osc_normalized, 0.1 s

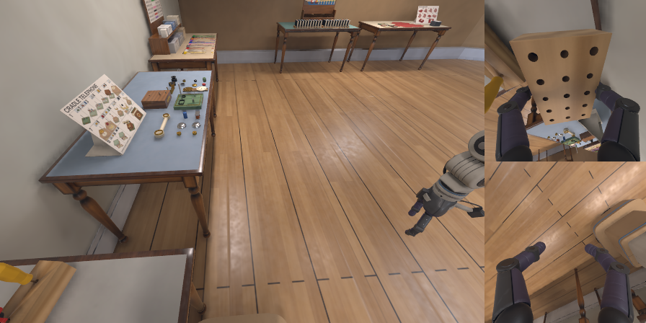R 358 -553 122, -1 -1 -100, -75 67 0, 64, tips 0 -41 146, 0 40 146. L 311 714 207, 32 7 -95, 40 90 20, 84, tips 0 50 145, 0 -51 147. Base. Head -4 44. Camera 98 -4 671, 72 -5 -70, -7 -100 0

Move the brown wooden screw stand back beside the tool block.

[0.001, 0.002, 0.001, 0.000, 0.000, 0.000, -0.01, 0.000, 0.000, 0.000, 0.000, 0.000, 0.000, -0.040, 0.071, -0.091, -0.015, 0.018, 0.044, -0.10, 0.000, 0.000, 0.000, 0.000, 0.000, 0.000, 0.000, 0.000, 0.000, 0.000, 0.000]
